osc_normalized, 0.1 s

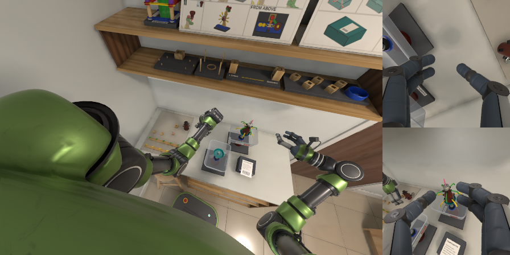R 602 -223 456, 72 61 -34, 61 -79 -12, 32, tips 0 -25 145, 12 24 147, -12 24 147. L 570 193 212, -13 -1 -99, 45 89 -7, 34, tips 0 25 145, 12 -26 146, -12 -26 146. Base. Camera 96 33 1019, 48 26 -83, 48 -88 0

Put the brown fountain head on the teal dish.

[0.000, 0.000, 0.000, 0.000, 0.000, 0.000, 0.48, 0.000, 0.000, 0.000, 0.000, 0.000, 0.000, 0.000, 0.000, 0.000, 0.055, 0.122, -0.031, 0.000, 0.000, 0.000, 0.49, 0.000, 0.014, 0.011, 0.000, 0.000, 0.000, 0.000, 0.000, 0.000, 0.000, 0.000, 0.000]
